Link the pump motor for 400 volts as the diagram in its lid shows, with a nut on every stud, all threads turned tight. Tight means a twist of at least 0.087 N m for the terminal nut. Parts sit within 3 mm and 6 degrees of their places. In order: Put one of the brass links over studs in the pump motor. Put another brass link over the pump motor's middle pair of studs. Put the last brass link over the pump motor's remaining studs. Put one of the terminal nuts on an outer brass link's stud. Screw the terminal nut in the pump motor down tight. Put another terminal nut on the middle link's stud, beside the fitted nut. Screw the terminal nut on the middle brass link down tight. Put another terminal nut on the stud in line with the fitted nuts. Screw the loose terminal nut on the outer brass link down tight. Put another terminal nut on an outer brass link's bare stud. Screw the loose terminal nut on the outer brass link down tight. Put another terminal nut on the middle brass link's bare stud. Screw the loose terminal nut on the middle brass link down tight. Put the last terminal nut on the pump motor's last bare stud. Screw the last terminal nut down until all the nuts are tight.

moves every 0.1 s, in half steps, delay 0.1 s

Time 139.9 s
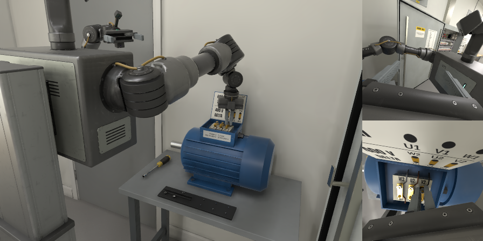C519 R556597530500600500598500481009e536512472 L448502503553507415415506448110e370548559

R500500500500614500500
R500500500500616500500
R500500500500616500500e499506502
R500500500500616500500
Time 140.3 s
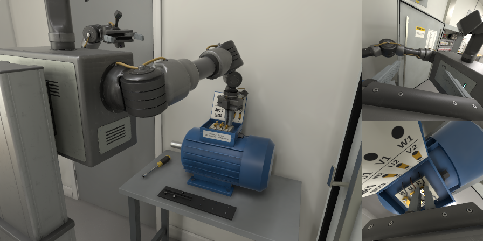C519 R556597530500600500543500410009e536516473 L448502503553507415415506448110e370548559

R501498498500614500500e503496497
R501498498500614500500e503496497
R501498498500616500500e498496501
R501498498500616500500e500500500
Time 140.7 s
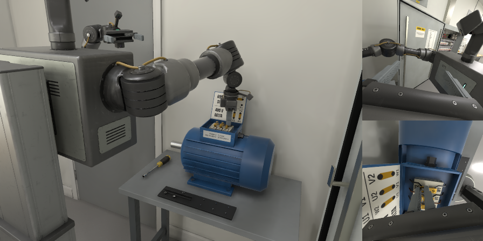C519 R556597530500600500471500404009e536516473 L448502503553507415415506448110e370548559

R501498498500614500500e500500500
R501498498500614500500e498498501
R501498498500614500500e498496501
R501498498500616500500e498498501
